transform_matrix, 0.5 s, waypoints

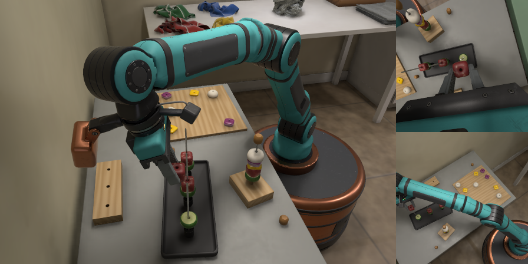R 487 727 224, -30 -5 -95, -15 99 0, 31. Camera 397 1142 660, 8 -78 -63, -100 -9 0
matrix: -0.941 -0.146 -0.305 0.487 -0.138 0.989 -0.049 0.727 0.309 -0.004 -0.951 0.224; gripper: 0.031

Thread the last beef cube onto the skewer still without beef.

matrix: -0.941 -0.146 -0.304 0.468 -0.138 0.989 -0.049 0.725 0.308 -0.005 -0.951 0.203; gripper: 0.025
